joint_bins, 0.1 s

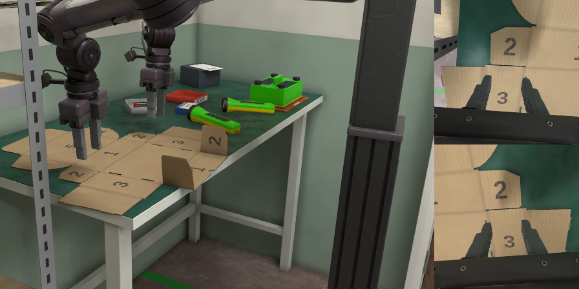R joints 57 18 -84 74 -71 -25 138, 457 -23 74, -1 10 -100, 1 -100 -10, 44. L joints 35 50 -52 83 -74 -25 107, 454 293 74, 0 -10 -100, 1 -100 10, 44. Torso joints 857. Base. Camera -151 1157 458, 32 -89 -33, -93 -36 4

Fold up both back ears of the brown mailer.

128 128 128 127 128 128 127 101 129 127 128 126 128 128 126 104 128 128 128 128
